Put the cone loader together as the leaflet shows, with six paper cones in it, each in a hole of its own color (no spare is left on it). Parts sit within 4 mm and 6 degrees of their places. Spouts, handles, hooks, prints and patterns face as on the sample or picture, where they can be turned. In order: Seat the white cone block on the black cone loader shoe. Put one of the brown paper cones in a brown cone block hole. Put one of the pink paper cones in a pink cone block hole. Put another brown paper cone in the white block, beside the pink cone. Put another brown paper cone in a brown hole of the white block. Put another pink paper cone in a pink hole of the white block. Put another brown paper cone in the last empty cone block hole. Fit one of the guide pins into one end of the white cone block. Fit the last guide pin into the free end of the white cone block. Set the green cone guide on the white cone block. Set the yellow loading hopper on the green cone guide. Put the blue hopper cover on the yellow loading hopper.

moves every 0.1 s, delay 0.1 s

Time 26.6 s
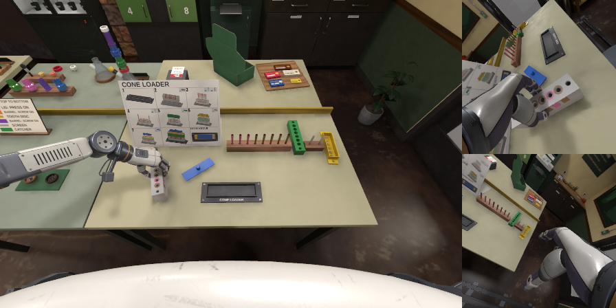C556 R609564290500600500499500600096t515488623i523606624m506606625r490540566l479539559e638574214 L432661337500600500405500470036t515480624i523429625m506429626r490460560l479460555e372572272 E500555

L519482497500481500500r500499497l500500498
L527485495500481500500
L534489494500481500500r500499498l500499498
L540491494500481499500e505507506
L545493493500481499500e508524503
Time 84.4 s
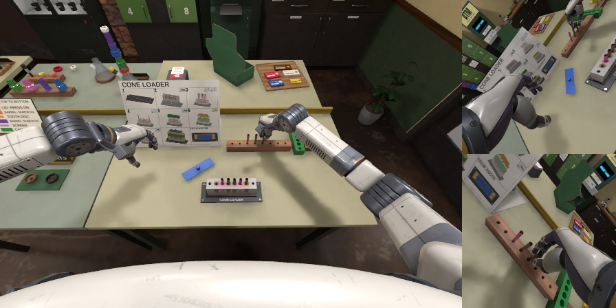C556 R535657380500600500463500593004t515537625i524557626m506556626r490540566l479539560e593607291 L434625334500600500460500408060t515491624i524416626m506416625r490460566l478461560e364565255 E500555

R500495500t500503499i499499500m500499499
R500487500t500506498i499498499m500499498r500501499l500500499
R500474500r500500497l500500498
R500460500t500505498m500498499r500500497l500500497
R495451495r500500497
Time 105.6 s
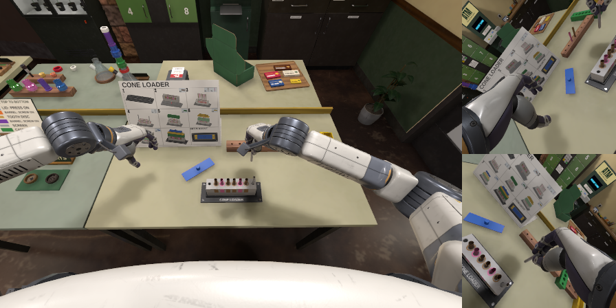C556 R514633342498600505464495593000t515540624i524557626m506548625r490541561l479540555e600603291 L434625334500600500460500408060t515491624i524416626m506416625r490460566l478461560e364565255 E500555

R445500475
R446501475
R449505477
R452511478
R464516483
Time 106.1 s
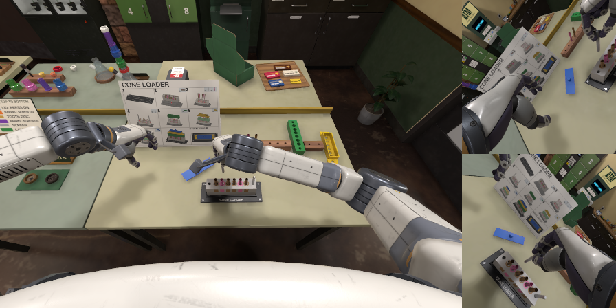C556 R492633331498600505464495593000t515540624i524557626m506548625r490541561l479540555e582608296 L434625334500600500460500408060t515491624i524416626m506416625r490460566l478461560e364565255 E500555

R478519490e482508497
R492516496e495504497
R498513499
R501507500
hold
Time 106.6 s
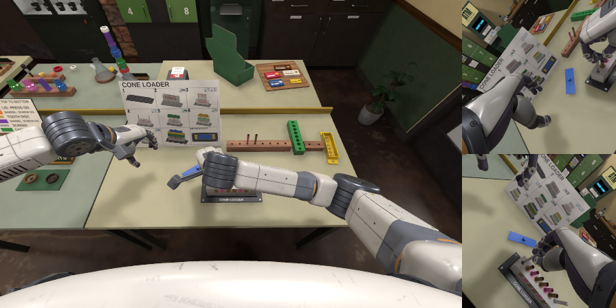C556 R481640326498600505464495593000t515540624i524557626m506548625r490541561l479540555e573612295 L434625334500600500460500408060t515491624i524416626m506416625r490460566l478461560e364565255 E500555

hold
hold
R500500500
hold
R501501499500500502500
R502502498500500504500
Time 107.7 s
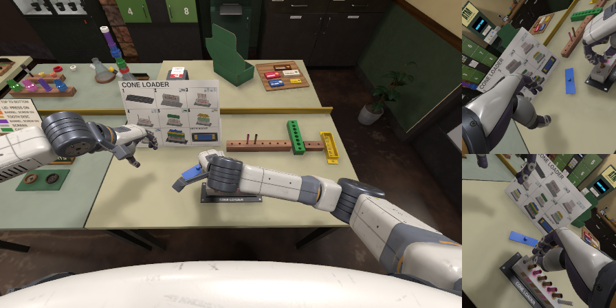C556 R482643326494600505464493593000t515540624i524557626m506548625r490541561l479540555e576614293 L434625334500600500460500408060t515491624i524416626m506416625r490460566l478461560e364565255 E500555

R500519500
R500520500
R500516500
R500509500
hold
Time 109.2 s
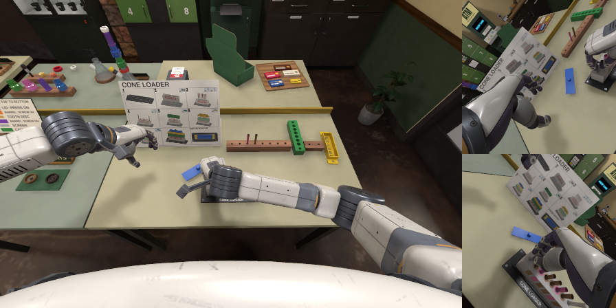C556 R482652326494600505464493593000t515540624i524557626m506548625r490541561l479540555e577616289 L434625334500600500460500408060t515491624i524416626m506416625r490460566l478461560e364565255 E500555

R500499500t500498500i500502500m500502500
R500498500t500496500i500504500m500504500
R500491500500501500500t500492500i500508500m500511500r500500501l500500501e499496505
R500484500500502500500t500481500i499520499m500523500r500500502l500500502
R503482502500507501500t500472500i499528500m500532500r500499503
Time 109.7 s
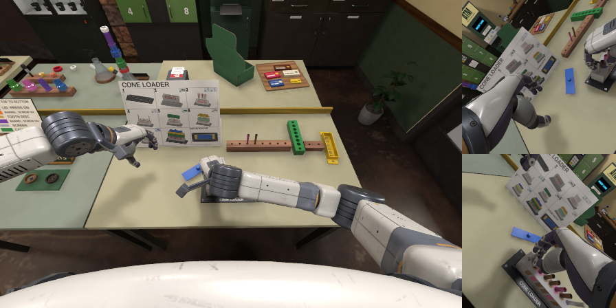C556 R482649326494600505465493593018t515531625i524567626m507561625r490541562l479540556e576615291 L434625334500600500460500408060t515491624i524416626m506416625r490460566l478461560e364565255 E500555

R507485505500513502500t500476500i500521500m500526500r500499503l500500502
R515489510501518503500i500509500r500500502l500500502
R524492516501520503500r500500502
R535497524501521502500e513500495
R542502529501521502500e519498495
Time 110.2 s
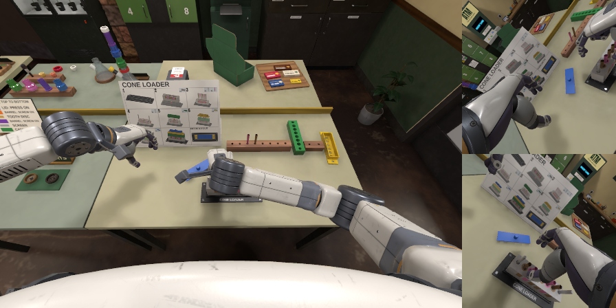C556 R489644331491599507488492599065t515507625i524587626m507587625r490540565l478540559e576616289 L434625334500600500460500408060t515491624i524416626m506416625r490460566l478461560e364565255 E500555

R544506530501520502500l501499501e521498494
R543507529501520503500e519499492
R541507528501520502500
R540507528501520502500
R539508527501520502500
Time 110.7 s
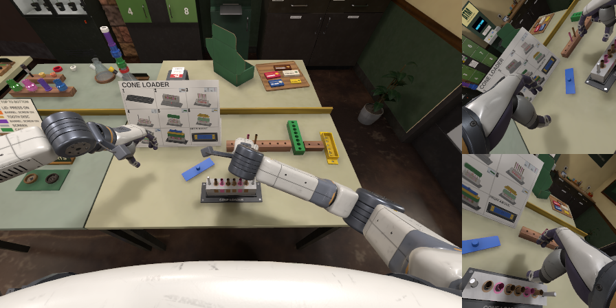C556 R510647346491599512524491597065t515507625i524587626m507587625r490540566l479539560e585616286 L434625334500600500460500408060t515491624i524416626m506416625r490460566l478461560e364565255 E500555

R539507527501521503500
R540507527501521503500e507499498
R540507527501521503500e506498500
R539507527501520502500
R538507527501520502500
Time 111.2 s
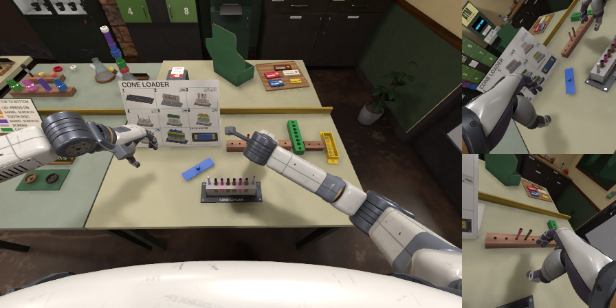C556 R527649358490598516553492585065t515507625i524587626m507587625r490540566l479539560e588616284 L434625334500600500460500408060t515491624i524416626m506416625r490460566l478461560e364565255 E500555

R538507527501521502500
R539507527501521503500
R539507527501521503500
R539507527502520502500e497495508
R538507527502520502500e495493511
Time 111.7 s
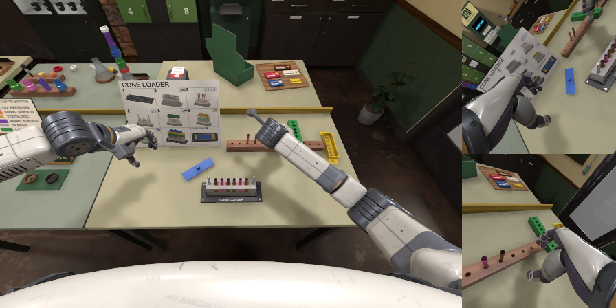C556 R545653371492598520578494562065t515507625i524587626m507587625r490540566l479539560e588615285 L434625334500600500460500408060t515491624i524416626m506416625r490460566l478461560e364565255 E500555

R539507528501520502500
R542509530501520503500
R544510531501520502500
R542512529501520502500
R538513526501520502500
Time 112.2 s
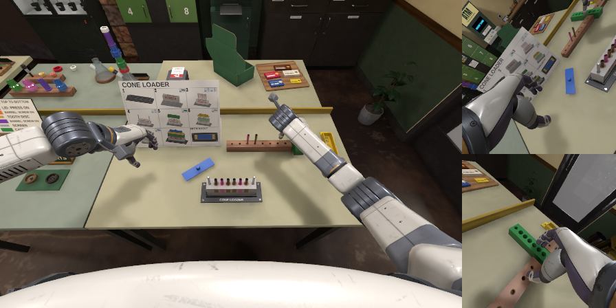C556 R564657385495597524594496534065t515507625i524587626m507587625r490540566l479539560e584612291 L434625334500600500460500408060t515491624i524416626m506416625r490460566l478461560e364565255 E500555

R528514520501519503500
R518514513501517502500
R509511507501514501500
R504508502501510501500
R501505501
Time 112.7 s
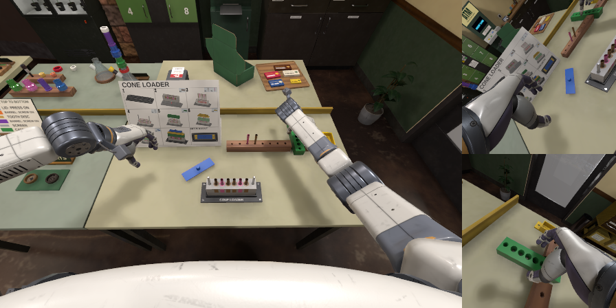C556 R575664393499597526600500505065t515507625i524587626m507587625r490540566l479539560e574607300 L434625334500600500460500408060t515491624i524416626m506416625r490460566l478461560e364565255 E500555

R501505500500502500500
hold
hold
hold
R500509500500501500500
R500517500
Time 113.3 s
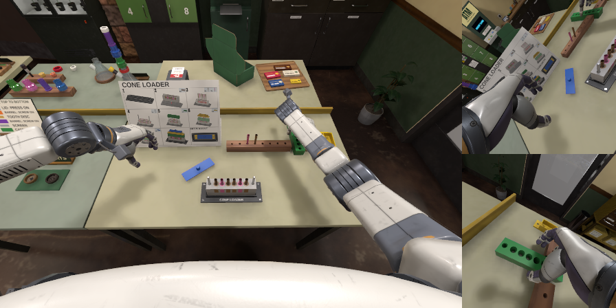C556 R575665393499597526600500503065t515507625i524587626m507587625r490540566l479539560e573606300 L434625334500600500460500408060t515491624i524416626m506416625r490460566l478461560e364565255 E500555

R500522500
R500520500
R500513500
hold
hold
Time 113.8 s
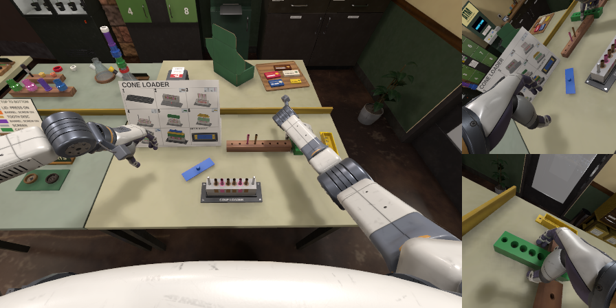C556 R575673393499597526600500502065t515507625i524587626m507587625r490540566l479539560e569606301 L434625334500600500460500408060t515491624i524416626m506416625r490460566l478461560e364565255 E500555

hold
Rt500503500i500496500m500495500
hold
Rt500503500i500496500m500495500
Rt500503500i500496500m500495500
Rt500503500i500496500m500495500
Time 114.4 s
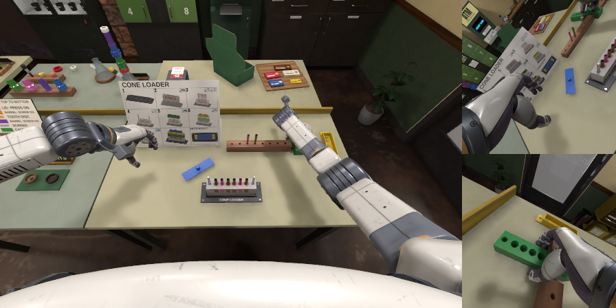C556 R575673393499597526600500502058t515509625i523583626m507582625r490540566l479539560e569606301 L434625334500600500460500408060t515491624i524416626m506416625r490460566l478461560e364565255 E500555

Rt500503500i500496500m500495500
Rt500504500i500495500m500495500
Rt500504500i500495500m500495500
Rt500504500i500494500m500495500
Rt500505500i500494500m500495500
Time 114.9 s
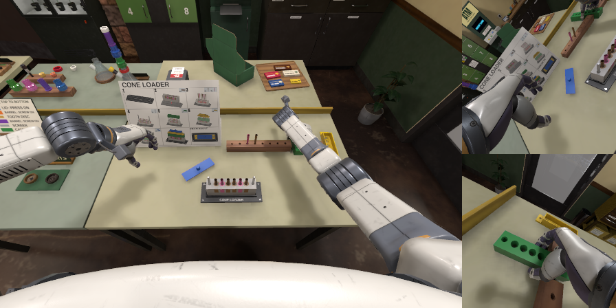C556 R575673393499597526600500502044t515515625i523575626m506573625r490540566l479539560e569606301 L434625334500600500460500408060t515491624i524416626m506416625r490460566l478461560e364565255 E500555

Rt500505500i500494500m499500500
Rt500500499i500494500m500501500
Rt500508499i500495499m500496499
Rt501523495i499489497m500488497r500501498l500500498
Rt503537489i498483495m499483494r500500497
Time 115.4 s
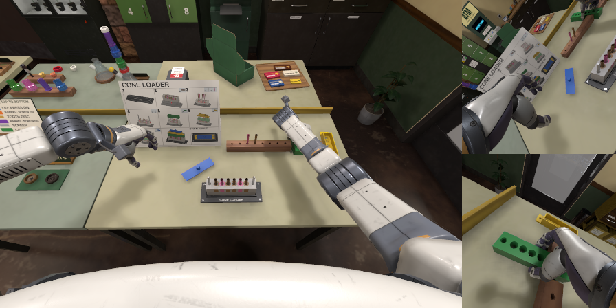C556 R575673393500597526600500502039t515516624i524570626m506572625r490540566l479539560e569606301 L434625334500600500460500408060t515491624i524416626m506416625r490460566l478461560e364565255 E500555

Rt504539486i498482494m499483493l501500497
R500499500t504540486i498480494m499481493r500500497
R500491500500498500500r500500497l501501497
R500481500500496500500i497479493r500500497e517502495
R499468498500490500500r500500497l500500498
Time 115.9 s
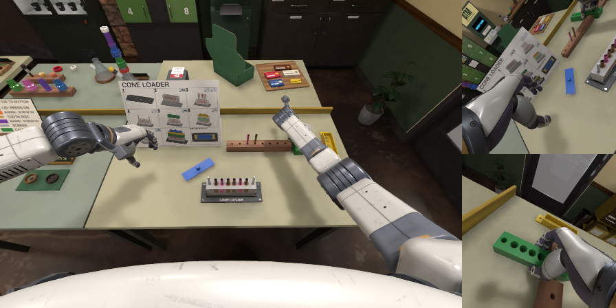C556 R575672393499597526600500503035t515519624i524570626m506570625r491540562l480539556e570607301 L434625334500600500460500408060t515491624i524416626m506416625r490460566l478461560e364565255 E500555

R496460495500485500500t505539486r500500497l500500498
R491457491500481500500
R485459487500479500500
R479465482500478500500t504539486r499501498l500501499
R474471477500478500500e528503482
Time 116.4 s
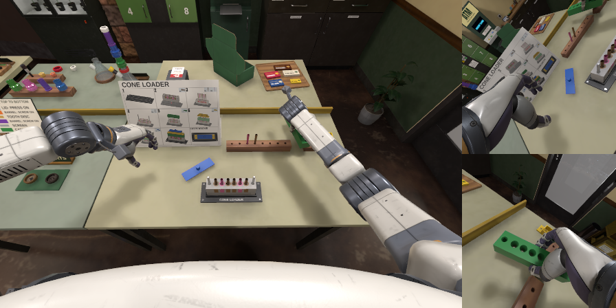C556 R572655390494597525596500526035t515519624i523570626m506570625r491540558l479540553e584609294 L434625334500600500460500408060t515491624i524416626m506416625r490460566l478461560e364565255 E500555

R468479472500479501500e524504482
R464484468500479501500r500502499l500501499e519505482
R459489464500478501500e514507481
R458491463500478500500e512506483
R456493462500478500500e509506485
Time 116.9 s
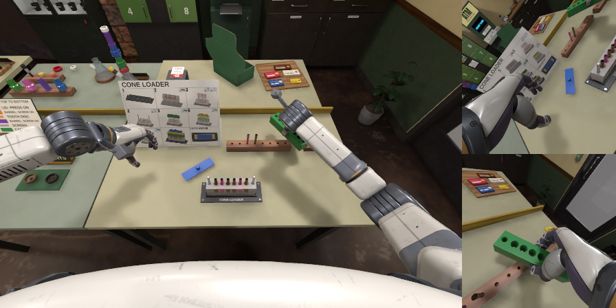C556 R555645374484597521579500561035t515519624i523570626m506570625r490542556l478541551e596612284 L434625334500600500460500408060t515491624i524416626m506416625r490460566l478461560e364565255 E500555

R456493462500479500500e507505488
R456493462500479500500e505504490
R457493462500479500500
R457493463500478501500
R456493462499478501500
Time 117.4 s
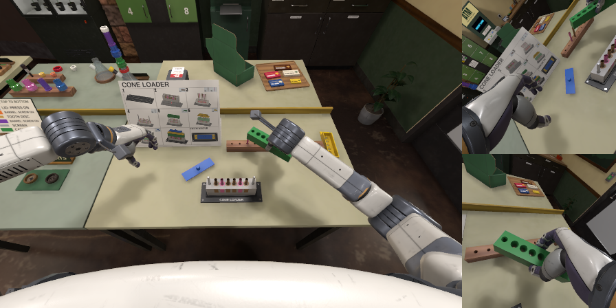C556 R535641356479597515554499584035t515519624i523570626m506570625r490542556l478541551e598614279 L434625334500600500460500408060t515491624i524416626m506416625r490460566l478461560e364565255 E500555

R455493462499479500500
R455493462500481500500e492504502
R454494461500482500500
R455495461500482500500
R461498467500482500500
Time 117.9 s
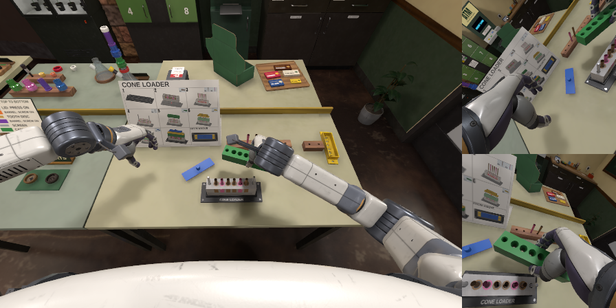C556 R513639337475597507524499597035t515519624i523570626m506570625r490542556l478541551e593617279 L434625334500600500460500408060t515491624i524416626m506416625r490460566l478461560e364565255 E500555

R471502474499482500500
R482503485499485501500
R492504493500489501500
R498504498500494501500
R500504499500497500500
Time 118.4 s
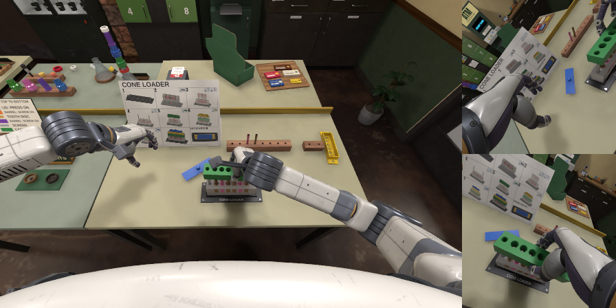C556 R503640328474597501500499600035t515519624i523570626m506570625r490542556l478541551e593617279 L434625334500600500460500408060t515491624i524416626m506416625r490460566l478461560e364565255 E500555

R500502500
hold
hold
hold
R500502501
R499504502500499500500
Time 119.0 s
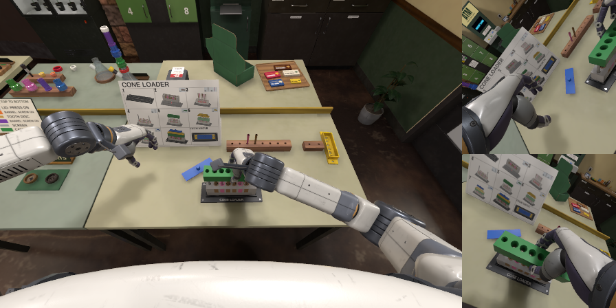C556 R503640328474597500498500600035t515519624i523570626m506570625r490542556l478541551e593617279 L434625334500600500460500408060t515491624i524416626m506416625r490460566l478461560e364565255 E500555

R499507502
R499509501t503539486m500481492
R500511500e502500498
R500512499
R501515500
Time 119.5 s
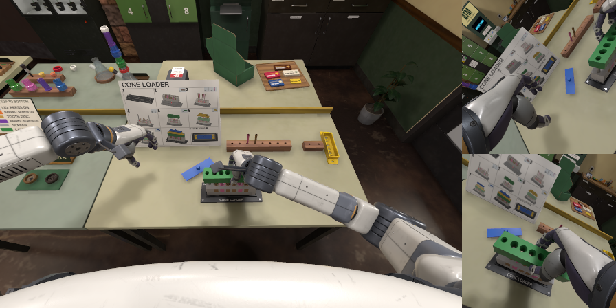C556 R502645328474597500497500600035t515519624i523569626m506570625r490542556l478541551e593618278 L434625334500600500460500408060t515491624i524416626m506416625r490460566l478461560e364565255 E500555

R501519500
R501521500
R500520500
R500516500
R500512500
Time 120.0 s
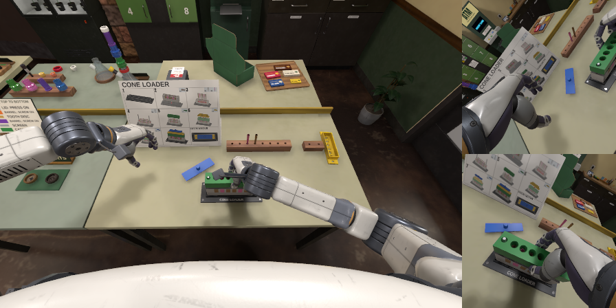C556 R503654328474597500497500600035t515519624i523569626m506570625r490542556l478541551e594620274 L434625334500600500460500408060t515491624i524416626m506416625r490460566l478461560e364565255 E500555

R500507500
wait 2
Rt502530492i498484496m499486495
R500501500t500511499i499495499m500495499
Rt500499500i500501500m500501500
Rt500497500i500503500m500503500
R500500499t500496500i500505500m500505500
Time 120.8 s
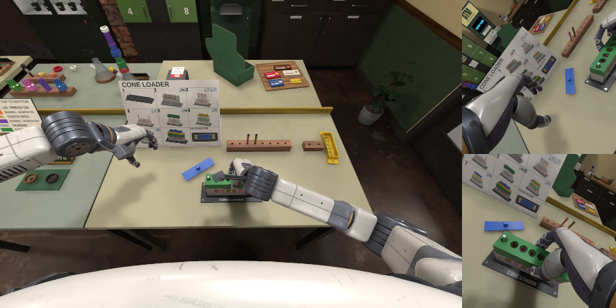C556 R503655328474597500497499600038t515517625i523570626m506570625r490542556l478541551e594620274 L434625334500600500460500408060t515491624i524416626m506416625r490460566l478461560e364565255 E500555

R500498500t500487499i500517499m500517499r500500503l500500503
R500490500m500515500r500499504l500499503
R501482501500502499500t500493500i500510500r500500505l501498506e499496508
R504473501499508499500t500499500i500502500m500502500r500499504e494497511
R509470503498514498500t500502500r500500503l500500503e490498511
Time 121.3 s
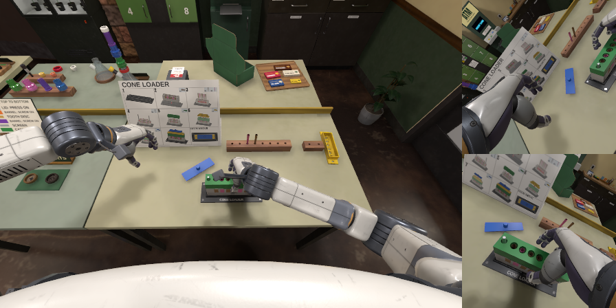C556 R503653328474597500498500600068t515504624i523588625m506587625r490542560l478540555e594619275 L434625334500600500460500408060t515491624i524416626m506416625r490460566l478461560e364565255 E500555

R518472507497519498500r500500502l500500502
R528478512497520497500r500500502
R541488517497520497500
R550496520497520497500r500499501l500500501
R556504522497520498500r500499501e522492494
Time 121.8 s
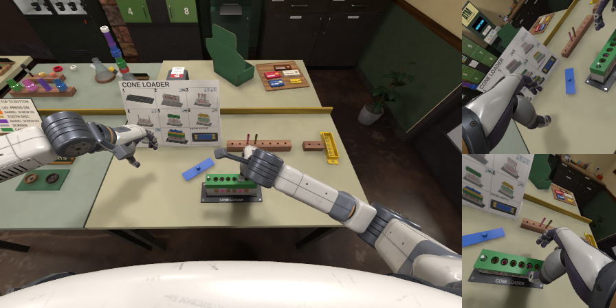C556 R515641333479598503529503596066t515506624i523587625m506587625r490541564l479539559e594618277 L434625334500600500460500408060t515491624i524416626m506416625r490460566l478461560e364565255 E500555

R557508522498520498500r500499501e522491493
R557510523498521497500e520491493
R557510523497521497500e516493494
R556510523497521497500e513493496
R556510522497520497500e512494497
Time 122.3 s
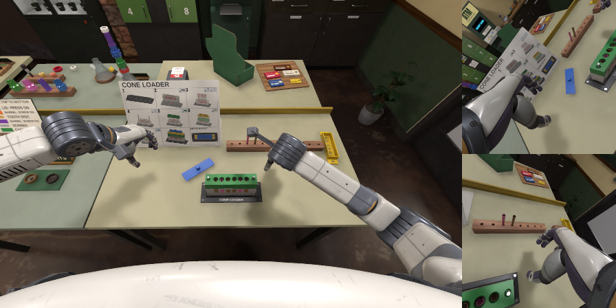C556 R542645345484599505559506581066t515506624i523587625m506587625r490540566l478539559e602614275 L434625334500600500460500408060t515491624i524416626m506416625r490460566l478461560e364565255 E500555

R556509522498520497500e510493499
R557510522498521497500e508494501
R557509523498521497500e505493504
R556510523497521497500e503494506
R557509523497521497500e501493509
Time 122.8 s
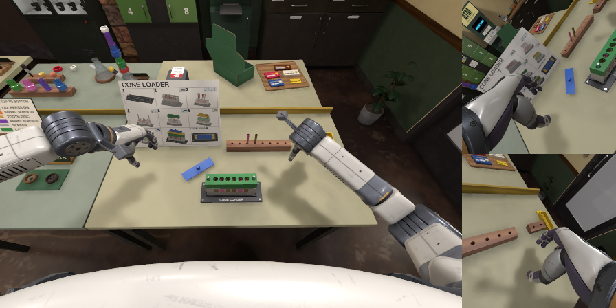C556 R569650355490599505582506556066t515506624i523587625m506587625r490540566l478539559e606611275 L434625334500600500460500408060t515491624i524416626m506416625r490460566l478461560e364565255 E500555

R557510523497520497500e499493511
R556510523498519497500e498492513
R556511523498519497500
R555514522498519497500
R551518521498519497500
